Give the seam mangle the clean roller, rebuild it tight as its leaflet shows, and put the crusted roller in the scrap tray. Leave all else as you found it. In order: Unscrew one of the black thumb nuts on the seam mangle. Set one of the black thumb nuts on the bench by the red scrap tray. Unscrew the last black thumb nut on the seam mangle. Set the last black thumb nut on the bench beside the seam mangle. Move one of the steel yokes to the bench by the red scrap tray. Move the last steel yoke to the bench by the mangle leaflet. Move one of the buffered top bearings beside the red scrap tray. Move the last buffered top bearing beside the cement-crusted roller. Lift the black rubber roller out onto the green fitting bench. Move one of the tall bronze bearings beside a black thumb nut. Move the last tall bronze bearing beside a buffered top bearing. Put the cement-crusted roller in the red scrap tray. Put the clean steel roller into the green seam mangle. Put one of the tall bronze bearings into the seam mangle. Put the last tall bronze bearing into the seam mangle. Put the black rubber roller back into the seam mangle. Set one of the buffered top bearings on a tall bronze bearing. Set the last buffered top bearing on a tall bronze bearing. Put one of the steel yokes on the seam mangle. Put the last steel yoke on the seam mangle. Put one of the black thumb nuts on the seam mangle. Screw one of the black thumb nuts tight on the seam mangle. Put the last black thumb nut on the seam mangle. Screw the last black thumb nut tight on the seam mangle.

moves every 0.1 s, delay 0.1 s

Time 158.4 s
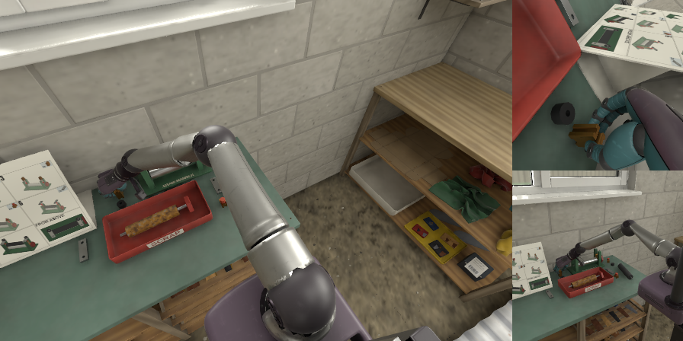C551 R370696381474588539414497450015t515533624i524563625m506562625r490540562l479539556e478606351

R503473500i499492498l500500498
R505464502
R510456504r500501498l500501498
R516453507e514467497
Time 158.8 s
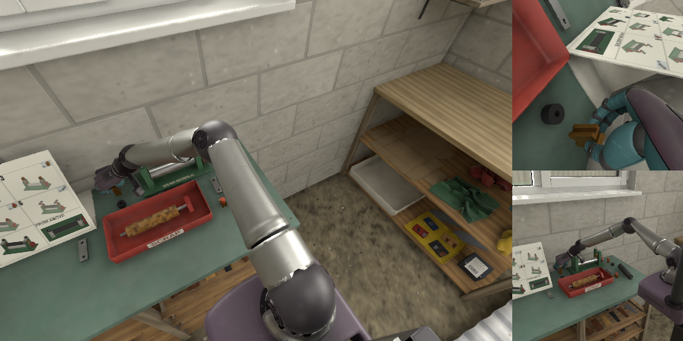C551 R370690381474588540414497450015t515532624i524563625m507562625r490540559l479540553e479601350

R523450512e521464497
R532449516r499501499l500501499
R538448520
R542449522
